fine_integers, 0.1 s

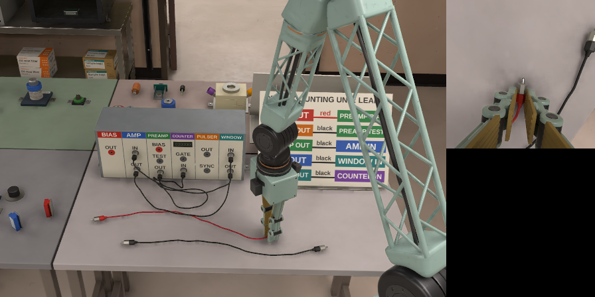R 302 -384 26, -4 -2 -100, -44 90 0, 13. Camera 431 693 1087, 1 -81 -58, -100 -3 2
30229,-38393,2637,6945,-30149,162,1320

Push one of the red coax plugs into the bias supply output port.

30620,-38523,4337,6948,-30154,188,48
